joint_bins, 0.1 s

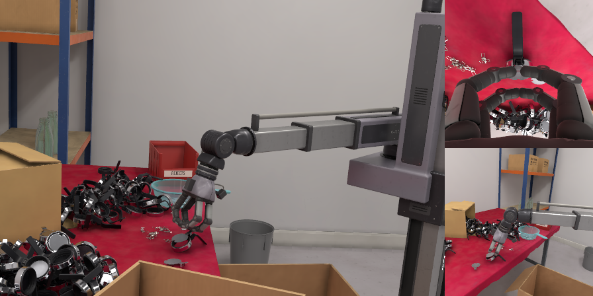R joints -78 191 193 1 -68 -93, 244 935 56, 6 37 -93, -99 16 0, 5, tips 18 -10 131, 18 10 131, -18 6 129, -18 -6 130. Torso joints 675. Camera -774 2070 606, 61 -76 -20, -77 -64 7

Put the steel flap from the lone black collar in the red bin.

128 128 128 128 128 128 0 128 128 128 128 128 128 128 128 128 128 128 128 136
